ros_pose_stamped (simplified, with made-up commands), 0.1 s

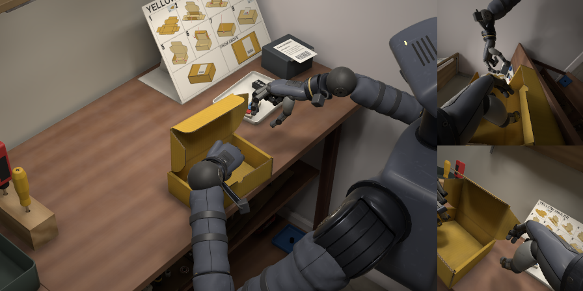R 563 -197 125, 34 30 -89, 89 20 40, 41, tips 15 19 124, 24 74 125, 6 74 125, -10 40 66, -21 39 60. L 529 9 94, 50 -28 -82, 2 95 -30, 41, tips 15 -19 125, 23 -75 125, 6 -75 125, -10 -40 66, -21 -39 59. Base. Camera -269 970 1227, 49 -58 -64, -76 -65 1
right_pose: {position: {x: 0.5631, y: -0.1968, z: 0.1251}, orientation: {x: 0.592, y: 0.772, z: 0.226, w: 0.044}}
right_gripper: {position: 0.0406}
right_thumb: {thumb_x: 0.0155, thumb_y: 0.0185, thumb_z: 0.1244}
right_index: {index_x: 0.0235, index_y: 0.0742, index_z: 0.1252}
right_middle: {middle_x: 0.0059, middle_y: 0.0741, middle_z: 0.1247}
right_ring: {ring_x: -0.0097, ring_y: 0.0400, ring_z: 0.0659}
right_little: {little_x: -0.0211, little_y: 0.0393, little_z: 0.0596}
left_pose: {position: {x: 0.5291, y: 0.0094, z: 0.0944}, orientation: {x: -0.028, y: 0.954, z: -0.152, w: 0.256}}
left_gripper: {position: 0.0405}
left_thumb: {thumb_x: 0.0151, thumb_y: -0.0190, thumb_z: 0.1245}
left_index: {index_x: 0.0234, index_y: -0.0746, index_z: 0.1254}
left_middle: {middle_x: 0.0063, middle_y: -0.0746, middle_z: 0.1252}
left_ring: {ring_x: -0.0100, ring_y: -0.0402, ring_z: 0.0659}
left_little: {little_x: -0.0215, little_y: -0.0394, little_z: 0.0594}
base: {forward: 0.0000, left: 0.0000, turn_left: 0.000}

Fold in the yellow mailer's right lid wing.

right_pose: {position: {x: 0.5771, y: -0.2075, z: 0.1289}, orientation: {x: 0.643, y: 0.717, z: 0.266, w: 0.044}}
right_gripper: {position: 0.0404}
right_thumb: {thumb_x: 0.0157, thumb_y: 0.0182, thumb_z: 0.1243}
right_index: {index_x: 0.0238, index_y: 0.0742, index_z: 0.1253}
right_middle: {middle_x: 0.0058, middle_y: 0.0736, middle_z: 0.1248}
right_ring: {ring_x: -0.0098, ring_y: 0.0400, ring_z: 0.0658}
right_little: {little_x: -0.0216, little_y: 0.0394, little_z: 0.0595}
left_pose: {position: {x: 0.5444, y: -0.0092, z: 0.0688}, orientation: {x: -0.010, y: 0.958, z: -0.136, w: 0.252}}
left_thumb: {thumb_x: 0.0153, thumb_y: -0.0190, thumb_z: 0.1245}
left_index: {index_x: 0.0234, index_y: -0.0744, index_z: 0.1254}
left_middle: {middle_x: 0.0063, middle_y: -0.0740, middle_z: 0.1254}
left_ring: {ring_x: -0.0101, ring_y: -0.0403, ring_z: 0.0656}
left_little: {little_x: -0.0213, little_y: -0.0394, little_z: 0.0595}
